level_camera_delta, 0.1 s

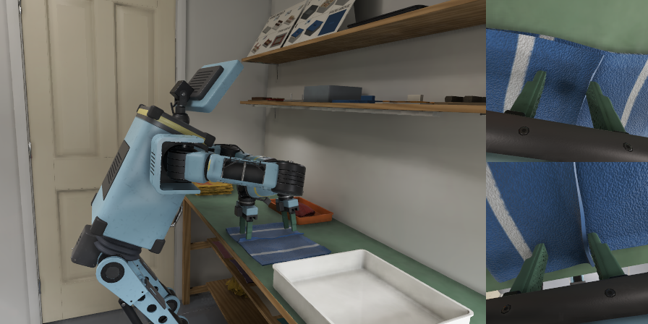R 30 506 1262, 0 100 -1, 39 -1 -92, 52. L 219 503 1345, 18 98 -13, 38 -19 -91, 52. Base. Camera 1341, 1 17 99, 100 -4 0

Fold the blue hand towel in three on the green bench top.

R499478500 L497478502 B500500500
